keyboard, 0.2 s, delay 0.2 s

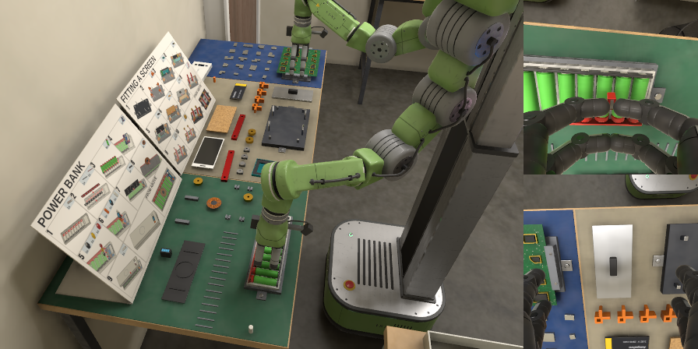R 147 761 1383, 0 100 0, -17 0 -98, 126, tips 18 -74 147, 18 74 147, -18 74 147, -18 -74 147. L 20 844 582, -11 99 -7, -11 -9 -99, 2, tips 19 9 131, 18 -9 131, -18 -6 129, -18 6 130. Base. Camera 899, 1 69 72, 100 -1 0

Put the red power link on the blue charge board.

L> a5 f1 w47 e1 x2
